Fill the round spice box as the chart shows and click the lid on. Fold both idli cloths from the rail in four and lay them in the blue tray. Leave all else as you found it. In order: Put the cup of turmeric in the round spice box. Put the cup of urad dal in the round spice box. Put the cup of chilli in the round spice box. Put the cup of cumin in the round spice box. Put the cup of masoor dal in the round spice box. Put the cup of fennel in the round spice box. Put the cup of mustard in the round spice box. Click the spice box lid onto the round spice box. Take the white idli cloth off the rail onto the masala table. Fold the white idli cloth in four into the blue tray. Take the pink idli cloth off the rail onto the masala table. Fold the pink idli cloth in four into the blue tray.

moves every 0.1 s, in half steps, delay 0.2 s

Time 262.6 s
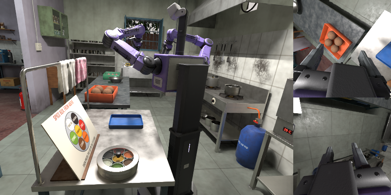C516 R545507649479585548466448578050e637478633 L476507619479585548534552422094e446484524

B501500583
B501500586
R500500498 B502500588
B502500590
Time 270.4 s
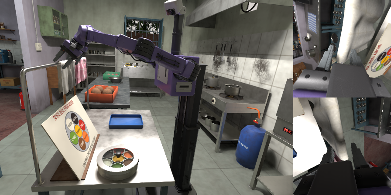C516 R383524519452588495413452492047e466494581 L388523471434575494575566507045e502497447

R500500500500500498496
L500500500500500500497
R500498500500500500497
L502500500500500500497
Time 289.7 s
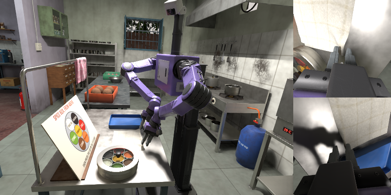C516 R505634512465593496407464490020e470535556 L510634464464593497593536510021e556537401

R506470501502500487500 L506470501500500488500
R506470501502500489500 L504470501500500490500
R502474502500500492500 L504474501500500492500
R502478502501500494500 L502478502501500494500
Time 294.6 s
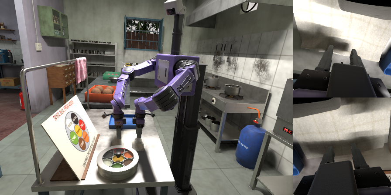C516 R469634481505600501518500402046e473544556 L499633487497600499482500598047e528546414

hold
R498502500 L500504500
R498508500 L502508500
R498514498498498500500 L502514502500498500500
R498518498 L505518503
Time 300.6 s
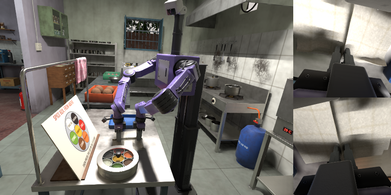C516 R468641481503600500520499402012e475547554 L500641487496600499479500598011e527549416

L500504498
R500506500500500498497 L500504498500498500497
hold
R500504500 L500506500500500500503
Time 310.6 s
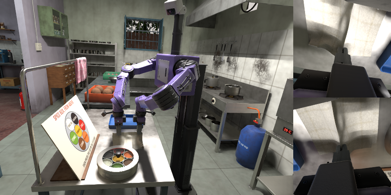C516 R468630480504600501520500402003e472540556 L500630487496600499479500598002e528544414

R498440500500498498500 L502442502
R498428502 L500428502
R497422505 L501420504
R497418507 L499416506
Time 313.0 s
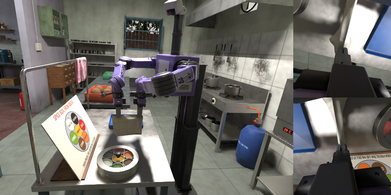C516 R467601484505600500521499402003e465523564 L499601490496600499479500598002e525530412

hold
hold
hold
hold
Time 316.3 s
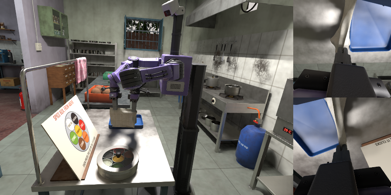C516 R456601516504600499490500401003e478523593 L489602513496600501510500600002e489530430

hold
hold
hold
hold
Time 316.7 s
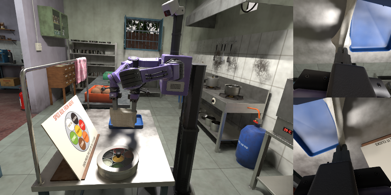C516 R456601516504600499490500401003e478523593 L489602513496600501510500600002e489530430

hold
hold
hold
hold
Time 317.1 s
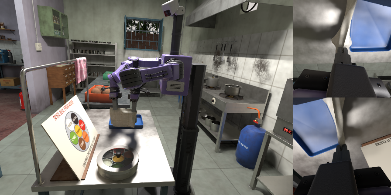C516 R456601516504600499490500401003e478523593 L489602513496600501510500600002e489530430

hold
hold
hold
hold
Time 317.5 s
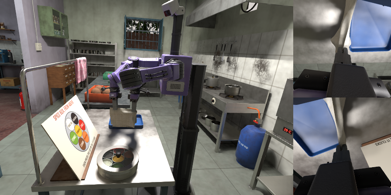C516 R456601516504600499490500401003e478523593 L489602513496600501510500600002e489530430

hold
hold
hold
hold
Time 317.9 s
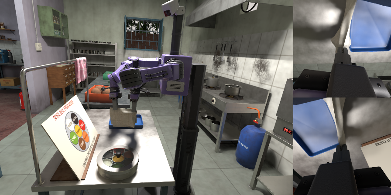C516 R456601516504600499490500401003e478523593 L489602513496600501510500600002e489530430

hold
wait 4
R502502491500498500500 L503502493500498500500
R505502485 L504502489
R507506474500496500500 L508504480500496500500
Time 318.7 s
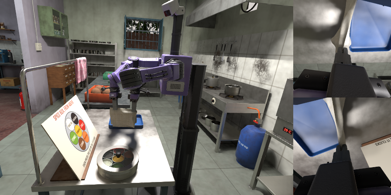C516 R456601516504600499490500401003e478523593 L489602513496600501510500600002e489530430

R508508468500494500500 L510506476500494500500
R511510461500492500500 L512510475500492500500
R513512459500490502500 L514514475500490500500
R514516459500488502500 L514516479500488500500
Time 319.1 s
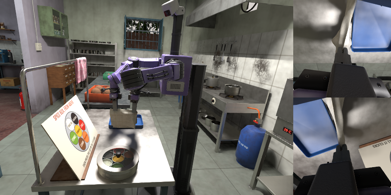C516 R457602513505600499492500400003e479524590 L489602510496600501508500600002e491530428

R513520463500486502500 L515520481500486500500
R513522471500486502500 L516522487500486500500
R515526481498484500500 L515526495498486498500
R515530495498484500500e502526502 L514528508498484498500
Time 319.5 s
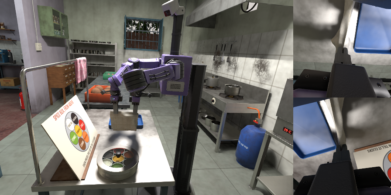C516 R459605506504600500499500400003e480526584 L492605506496600500501500600002e494530425

R513532506496484501500 L514532522496484499500
R511530516496486501500 L510530533496486501500e469528542
R506524523494488499500 L506524540496488501500
R502516532494492499500 L500516545496492501500
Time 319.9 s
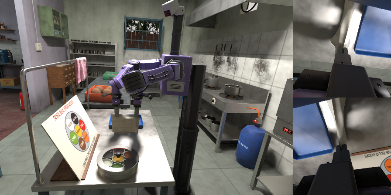C516 R461610505504600499507499400003e480529583 L494610507496600498492501600002e493533426

R499512539494496499500 L499510547494496499500
R496508545494498499500 L497506549494498499500
R494506552494500499500 L494506552494500499500
R492506556494500499500e498504564 L494506552494500499500e466508570
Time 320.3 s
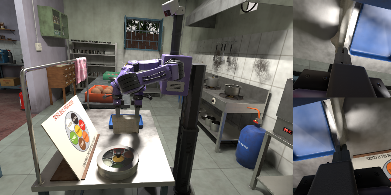C516 R462612510504600496512496401003e480531588 L494612514496600495488504599002e487536435

R494506554493500497500e500506563 L494506552494500499500e470508567
R496506552493500497500e502508563 L495506550494500499500e476510564
R495508550494500499500e503508558 L495506550494500499500e478508565
R495508550494500499500 L495508548492500500500e480508567
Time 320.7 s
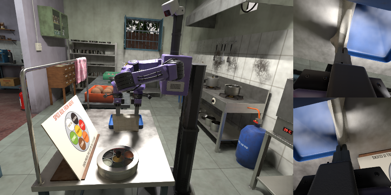C516 R461613518505600492512492401003e479531598 L493613522497600492488508599002e481537446

R495510548492500500500 L495510550492500500500
R493512548 L495512548492500500500
R495514548491500498500 L497512547494500499500
R495516548491500498500 L496514545494500499500
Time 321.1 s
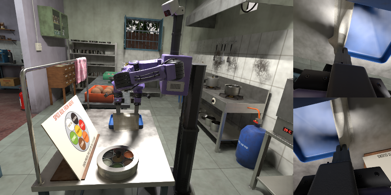C516 R460615526505599489512488401003e480532607 L492615530498599487488512599002e477538456

R495516546491500498500 L496516545492500500500e494512562
R496518545492500500500 L495518546492500500500e498516564
R496520544492500500500 L496520545490500500500
R496524544490500500500 L496522544492500500500
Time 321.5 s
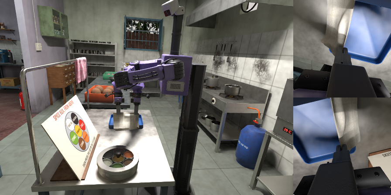C516 R459617532506599485512484402003e481533615 L491617536498599484488516598002e476539467

R496526542489500498500e521524545 L496526542490500500500
R496528542489500498500e523526545 L495528540491500498500
R495528540492500500500e522526539 L495528540491500498500
R495530538492500500500 L497530537492500500500
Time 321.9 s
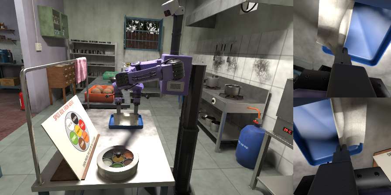C516 R458621540507598479511478403003e484536623 L491621544498597478488522597002e476541477

R497532535492500500500 L497532535492502500500
R496534533492500500500 L496534533
R496534533492500500500 L496534533494500499500e519526545
R496534531492500500500 L498532531494500499500e520528543
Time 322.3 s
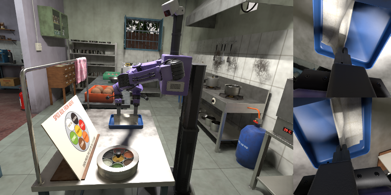C516 R457626546507596474511474404003e487540629 L490626550499596473489527596002e477544486

R497530529 L497530529494500499500
R497526527494500499500 L497526527494500501500
R497524525 L499524527496500501500
R497522525496500499500 L499520525496500501500
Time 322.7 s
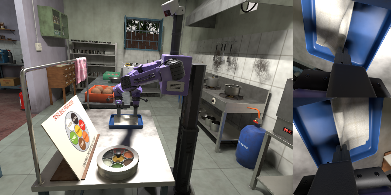C516 R457630550507595471511470405003e490542633 L489630554500595470489530595002e480548493

R498518521496500501500 L498518523
R498516521496500501500 L497516519496500499500
R499514516496500501500 L499514516
R499512515 L499512515
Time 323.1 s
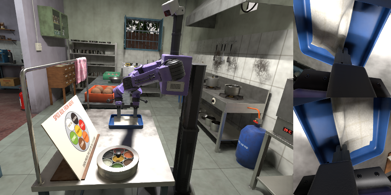C516 R456634555508595468511468406003e492544635 L489634558500594467489533594002e483550499

R498510511 L498508513498500500500
R500506508498500498500 L500506508
hold
hold
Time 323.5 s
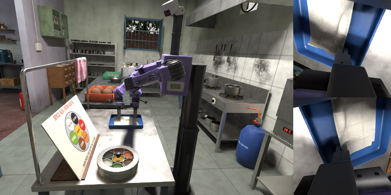C516 R456636557508594467511466407003e494545636 L489636561500594466489534593002e485551502

R500500500500500500500
hold
hold
R500500500500500500515 L500500500500500500516
hold
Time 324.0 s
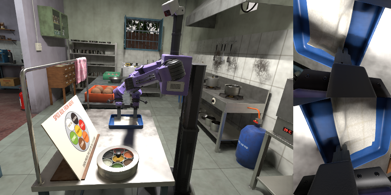C516 R456636557508594466511466407003e494545637 L489636561500594465489534593002e486551503

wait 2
R500498498
R500498498502500502500 L500498498502500502500
R500498500504500501500 L500498500504500501500
R499496504506500501500 L499496504506500501500
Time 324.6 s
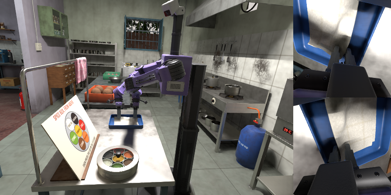C516 R456636557508594466511466407018e494545637 L489636561500594465489534593018e486551503

R500496508508500500500 L500494508508500500500
R498492513511500502500e498494500 L498492513510500500500e495504487
R498488513513500502500 L498488513513500502500
R498480511513500502500 L500480510515500501500
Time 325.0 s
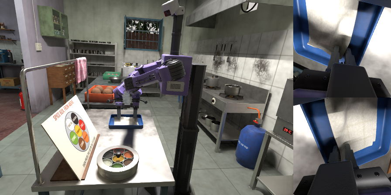C516 R456636558508595468511468406018e493544636 L489636561500595467489532594018e485551502

R499470506515500501500 L499470506515500501500
R501460504515500501500 L499460504515500501500
R500452500517500503500 L498452502515500501500e479478465
R500448500516500501500 L502450500515500501500e480480461
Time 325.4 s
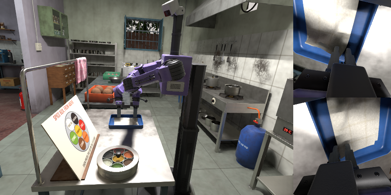C516 R456633560507597475511475404018e492542636 L488633563499597475489525596018e483550499

R501446496516500501500 L501446496517500503500
R500444492516500501500 L502444491517500503500
R502444487517500503500e482464481 L502444487516500501500
R501446485516500501500e481466477 L501446484515500501500
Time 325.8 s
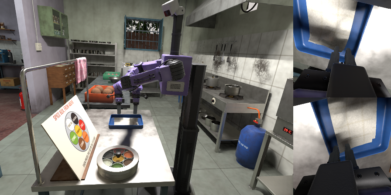C516 R456626560506598484511483402018e490537635 L488626564498598483489517598018e480547493

R503452483515500501500e483474477 L503452483512500500500
R501462485512500500500e486474480 L503462483510500500500
R502472489508500500500 L502474487
R501484494 L501486494504500501500
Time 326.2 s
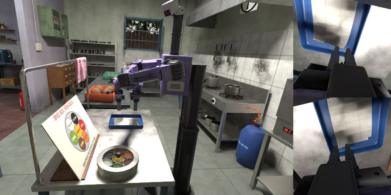C516 R456618558505599491512491401018e487531632 L488618562497600491488509599018e477542486

hold
L500498500
hold
hold
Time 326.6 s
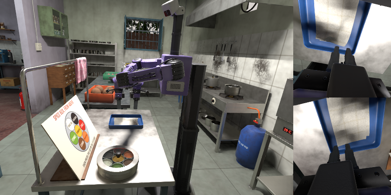C516 R456614556504600496512495401018e486529630 L489614560496600495488505599018e476541482

R498494502500504500500 L501494496500504500500
R497488505500510500500 L500486492500510500500
R493478507500516500500 L500478488500516500500e497494484
R492472510500520500500 L499472486500520500500
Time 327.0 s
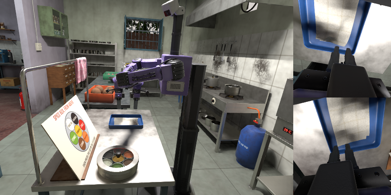C516 R456613556504600496511495401018e486528630 L489613560496600495489505599018e476541482

R489466514500524500500 L499466482500524500500
R485460517500528498500 L498460478498528500500
R484454521500534498500 L497452474498534502500e493474473
R482446524500538498503 L497446472498538502503e494474469
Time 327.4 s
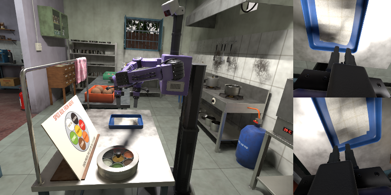C516 R454609558504600495500495400018e486526631 L489609557495600496500504600018e475539479

R483440528500544498500 L492438471500544502500e495472464
R482432532500548498505 L490434469498548500500e496472460
R480428534498550500500e522462532 L486428470496550503500e495462464
R479424539496550503500e528462537 L482426469494550503505e496460466
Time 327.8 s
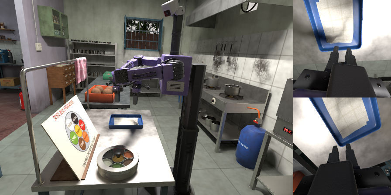C516 R452602561504600494482495402021e488521634 L488602554494600496518505598021e474535474

R478424543495552505500e535464542 L474422468493550505500e498458468
R478422547493552505505e539462543 L465422466491552506500e501460465
R479422549493552507500e544466547 L455420466489552506500e504460467
R479420551493552507500e545464544 L447420465489552506504e504462467
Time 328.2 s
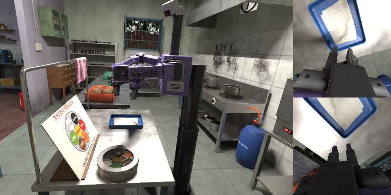C516 R448589568500600491453492412029e492515640 L485589548491599497547507588026e474529468

R481418550493550507500e547464542 L439418467489550506500e504464469
R479416551491550508504e546466538 L433418470489550506503
R479414549492550510500e545468534 L430414475489550506500
R478412545494550509503e540468527 L429412479489550506500
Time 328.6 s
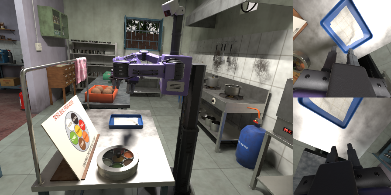C516 R445576576493599488431486429033e499509647 L476576543486599495569514571033e474524463

R477406539494546509500e534466518 L430406485491546508500
R473402532496540509500e526464509 L431402489491540508504
R471394528498534511500e523462504 L430394495492532510500
R468388526498530513504e518460499 L426388498492528512503
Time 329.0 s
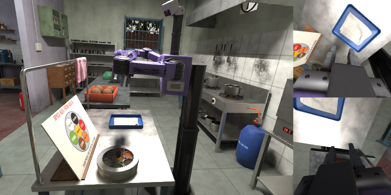C516 R441562583484598487416480450035e505504652 L465562540481598494585519550037e475518460

R466382525498528513500e515458493 L425382502492524512500
R466378523498526513503e512454488 L423378502492524512500
R463378519498526513500e504456481 L421378503492524512500
R458378514500526512500 L417380502492524512505
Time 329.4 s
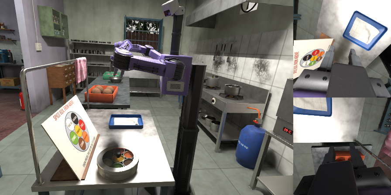C516 R436545587476596489410474465042e509498652 L454545539475597493590526535040e475511461

R455384509500524512500 L416386500494522511500e510446531
R450392504500522512503 L416392496496520511500
R446404496500516510500 L417404489498514509500
R441414489 L420414487497510507500e513458526
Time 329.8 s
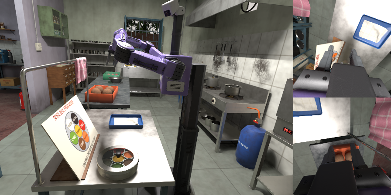C516 R430526589469595492408468478045e509490649 L441526540469595493592532522045e476503466

R440426483499506504500 L425426482
R437436481499504504500 L429436481499504504500
R441446481 L437446479
R446454482501502504500 L446456482501502506500
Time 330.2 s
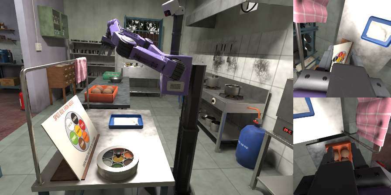C516 R421513588465594494408465483045e505484640 L429512537466594493592535516045e478496470

R454462484501502504500e470496451 L454464484
R463470487 L463472487501502504500
R476482492 L476482490
R487490496
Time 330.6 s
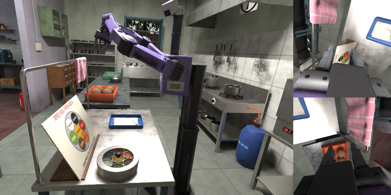C516 R412505585464593494408463485045e500481631 L420505535464593494592536515045e479493474

hold
hold
hold
L500500500 B501500499
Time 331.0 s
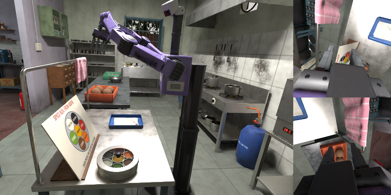C516 R410504584463593494408463485045e498482627 L418504534464593494592537515045e479493476

B509500496
B524500490
B538499484
B546499480
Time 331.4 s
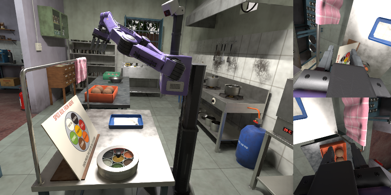C516 R410503585463593495409462485045e497482628 L417503534463593495592537514045e478493476

B545499482
B535500487
B518500492
hold
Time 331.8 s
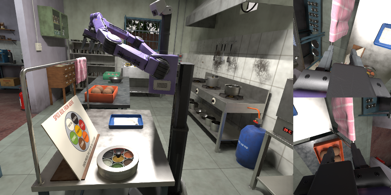C516 R394504594463593496408463490045e485482632 L399504543464593496593537510045e459493482

hold
hold
hold
hold
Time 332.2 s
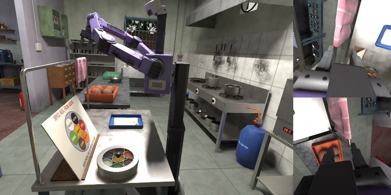C516 R391504596463593497408463491045e483481635 L395504545463593497593537508045e453492482

hold
hold
hold
hold
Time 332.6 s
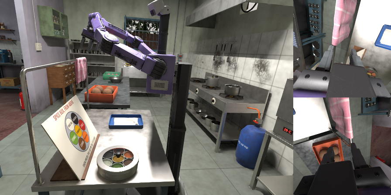C516 R390504596463593497408463491045e482482633 L395504545464593497593536509045e453493483

hold
hold
hold
hold
